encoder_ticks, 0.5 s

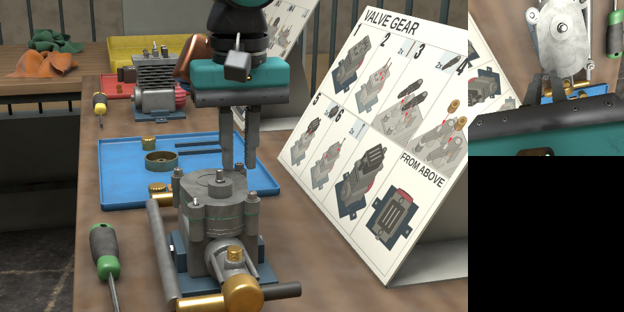R joints -9 -11 113 0 78 -81, 537 72 116, 0 0 -100, -100 0 0, 17. Camera 395 -604 373, 19 92 -35, 98 -20 0
1951,1926,3332,2048,2933,1122,17

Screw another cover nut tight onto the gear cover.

1952,1927,3332,2049,2932,359,17
